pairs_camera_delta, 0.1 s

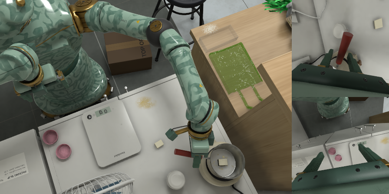R -314 -19 842, -1 32 95, 92 -37 13, 110. L 159 195 849, 3 75 66, 3 -66 75, 45. Camera 997, 1 -32 -95

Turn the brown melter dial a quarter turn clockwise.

R: position x=+0 y=+0 z=+0 | L: position x=+0 y=-23 z=-15 rotation rx=-1.8 ry=+1.9 rz=+1.5 grip=+4
